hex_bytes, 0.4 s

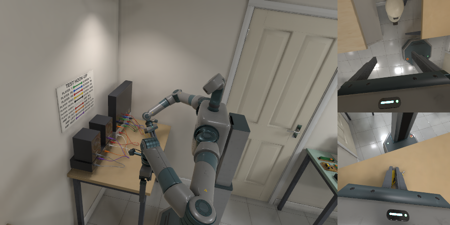R 30 1101 1501, 44 83 -34, -62 0 -78, 11. L -9 803 716, 0 100 0, 16 0 99, 128. Base. Camera 1918, 6 46 89, 99 -13 0

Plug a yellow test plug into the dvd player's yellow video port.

88D766855800800800FFF800800800800800800000800800800
